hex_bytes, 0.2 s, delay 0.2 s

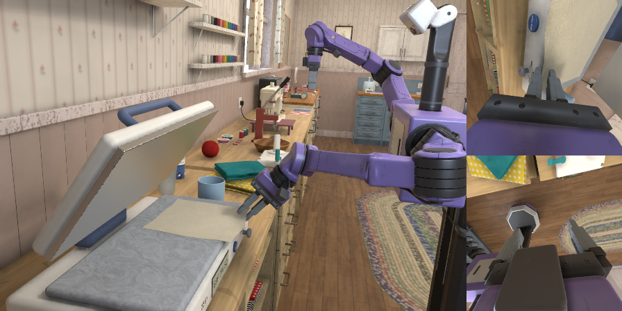R 330 115 1708, 0 100 0, 24 0 97, 94. L 47 404 1016, -65 75 13, -73 -66 15, 15. Camera 505, 1 24 97, 100 -4 0

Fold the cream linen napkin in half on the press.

8008008008008008000007FD8077F67F881180DFFD
